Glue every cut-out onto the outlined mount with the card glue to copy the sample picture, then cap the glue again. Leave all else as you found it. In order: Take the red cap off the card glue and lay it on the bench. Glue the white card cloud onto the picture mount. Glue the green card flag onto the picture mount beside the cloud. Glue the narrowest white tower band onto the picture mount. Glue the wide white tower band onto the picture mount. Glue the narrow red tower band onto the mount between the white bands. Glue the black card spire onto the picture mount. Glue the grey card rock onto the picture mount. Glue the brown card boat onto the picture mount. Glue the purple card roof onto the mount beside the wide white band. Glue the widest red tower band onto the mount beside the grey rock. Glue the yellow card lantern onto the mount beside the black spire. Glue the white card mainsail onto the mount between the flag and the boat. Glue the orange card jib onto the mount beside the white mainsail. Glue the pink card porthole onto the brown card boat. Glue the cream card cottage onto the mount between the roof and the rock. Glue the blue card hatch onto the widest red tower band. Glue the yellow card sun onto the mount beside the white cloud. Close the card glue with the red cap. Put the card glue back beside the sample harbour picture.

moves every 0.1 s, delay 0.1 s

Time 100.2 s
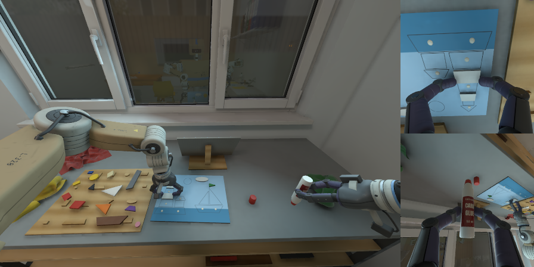C532 R577589313466572561412499452019t500483646i500518646e636534228 L464635339500600506400500503038t500528630i500474631e420540317 E514531

Lt500504500i500496500
hold
hold
hold
Li500499500
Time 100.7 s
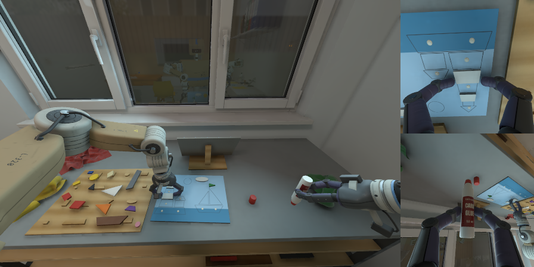C532 R577589313466572561412499452019t500483646i500518646e636534228 L464635339500600506400500503046t500532630i500470631e420540317 E514531

hold
Lt500499500
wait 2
L498488499500503500500
L495477498500507501500t500496500i500505500
L482472498500514501500t500493500
L468474499499522501500i500505500
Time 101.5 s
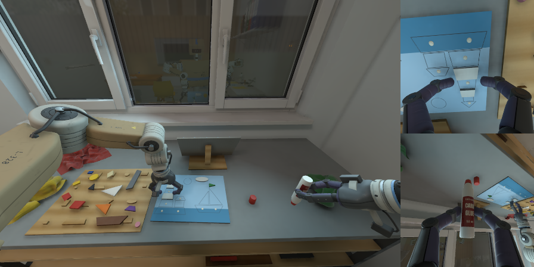C532 R577589313466572561412499452019t500483646i500518646e636533228 L463631339500600506400499508044t500530630i500470631e419537316 E514531

L456482499499527502500t500496500i500505500
L449490499499529502500t500497500i500505500e462489485
L446496498499529501500e463494483
L446498498499528501500t500502499i500502499e463497481
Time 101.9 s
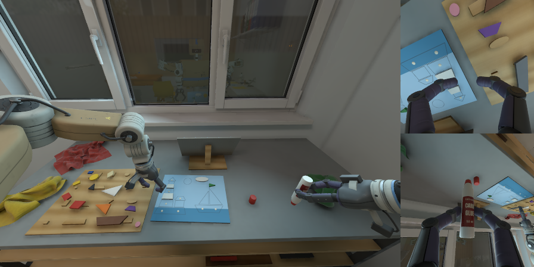C532 R577589313466572561412499452019t500483646i500518646e637533228 L444623339500600505412498547030t500523630i500477631e400530309 E514531

L446498498499529502500t500499498i500505498
L447499499499529502500t500501499i500502499
L447499499499529502500t500498500i500504499
L447498498500529502500t500499501i500498501
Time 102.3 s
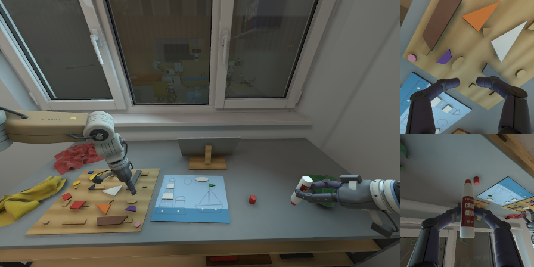C532 R577589313466572561412499452019t500483646i500518646e637534228 L424623339500600503435498576026t500523629i500480629e388531303 E514531

L448498498500529502500
L447499498500529501500
L447499498499529501500
L447498498499529502500
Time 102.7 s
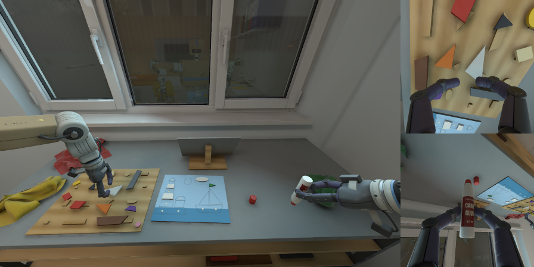C532 R577589313466572561412499452019t500483646i500518646e637534229 L402623339501600503471498596026t500522630i500479630e378533293 E514531

L447498499500529502500
L448498499500529502500e493509493
L449499498500529501500
L449499498500529501500
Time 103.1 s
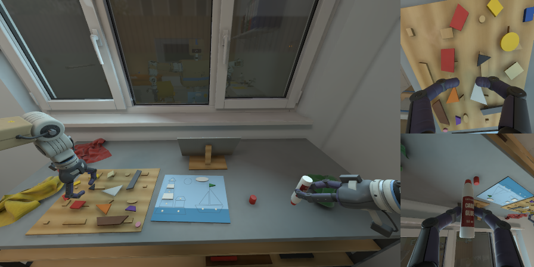C532 R577589313466572561412499452019t500483646i500518646e637534229 L377623339501600501518499598027t500522630i500479630e372537287 E514531

L453499499500526502500
L462500499500522502500
L473500499500516501500e506506510
L482500499500511501500
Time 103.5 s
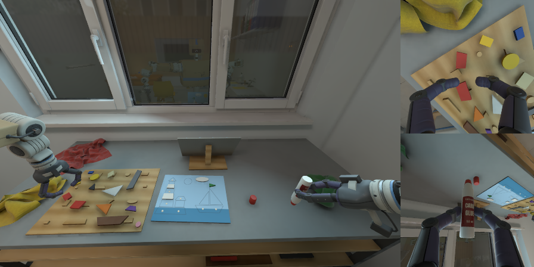C532 R578589313466572561412499452019t500483646i500518646e637534229 L360624338500600500548499588027t500522630i500479630e373537289 E514531

L490500499500506501500
L495498499500503501500
hold
hold
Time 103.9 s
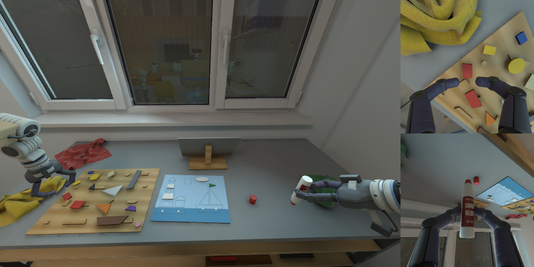C532 R577589313466572561412499452019t500483646i500518646e637534229 L354624338500600500557500582027t500522630i500479630e375538291 E514531

L501499499
hold
hold
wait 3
L502497498
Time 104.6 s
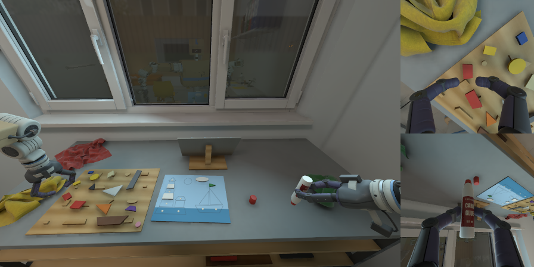C532 R577589313466572561412499452019t500483646i500518646e637534229 L354624338500600500557500582027t500522630i500479630e375539291 E514531

L503497498
hold
hold
hold
L501505498
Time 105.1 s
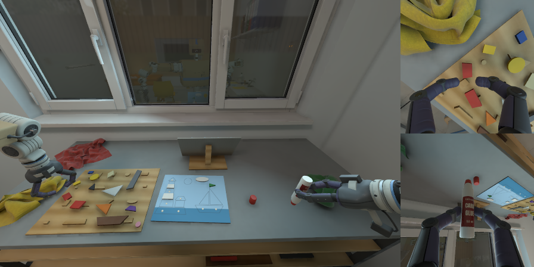C532 R577589313466572561412499452019t500483646i500518646e637534229 L354624338500600500557500582027t500522630i500479630e375538290 E514531

L502513497
L502516497
L502515498
L502513499e501511504
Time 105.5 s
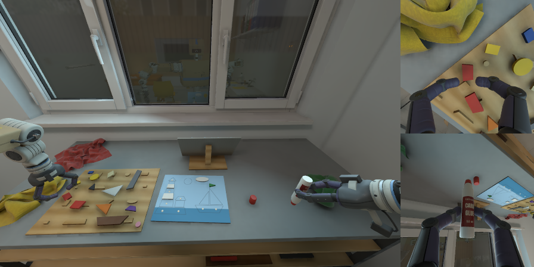C532 R577589313466572561412499452019t500483646i500518646e637534229 L355629338500600500557500582027t500522630i500479630e374541290 E514531

L502511499e502511503
L501508498e501509503
L500503499
L500501498
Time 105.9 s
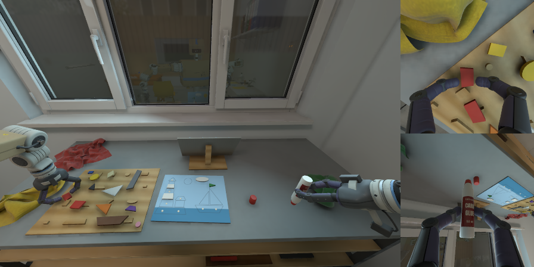C532 R577589313466572561412499452019t500483646i500518646e637534229 L355635338500600500557500582027t500522630i500479630e375544291 E514531

hold
L501498499
Lt500495500i500505500
Rt500521491i500469484
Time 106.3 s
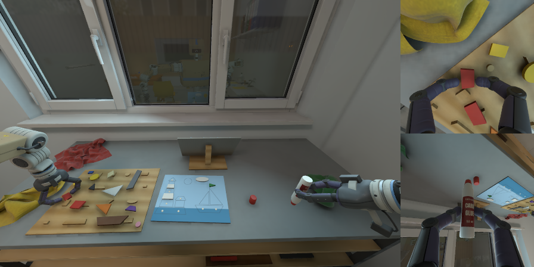C532 R577589313466572561412499452019t500483646i500518646e637534229 L355635338500600500557500582027t500522630i500479630e375545291 E514531

hold
Lt500497500i500505500
Lt500502500i500501500
Lt500500499i500504498
Lt500499498i500505497
Lt500497499i500505498
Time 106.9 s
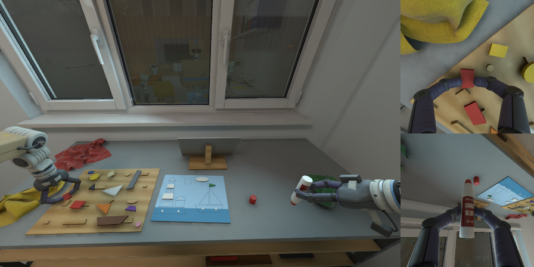C532 R577589313466572561412499452019t500483646i500518646e637534229 L355635338500600500557500582018t500519630i500484630e375545291 E514531

Lt500496499i500505498
hold
Li500506498
L501497498
L502488498
L505478499500498500500
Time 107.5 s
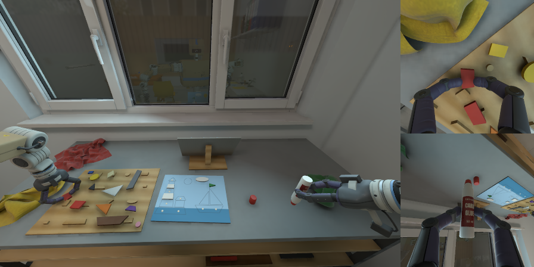C532 R577589313466572561412499452019t500483646i500518646e637534229 L355635338500600500557500582018t500519630i500484631e374544290 E514531

L520475500500496500500
L537478501500494500500
L547486502500493500500
L552493502499492500500
